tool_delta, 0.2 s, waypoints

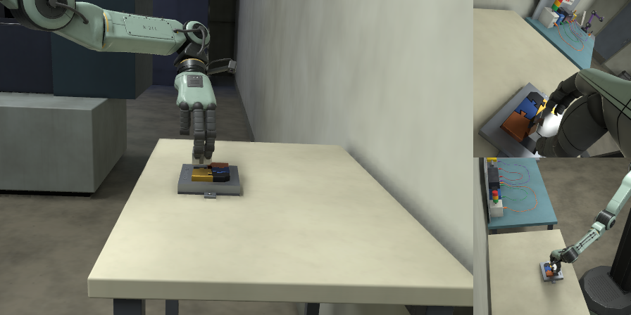R -64 259 1049, 0 100 -5, 15 -5 -99, 51, tips 19 20 149, 31 90 150, 9 91 150, -13 51 67. Camera 1195, 1 26 97, 100 -5 0

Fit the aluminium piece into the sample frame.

R502493502501500501485t502528494i499488498m499485496r500500500
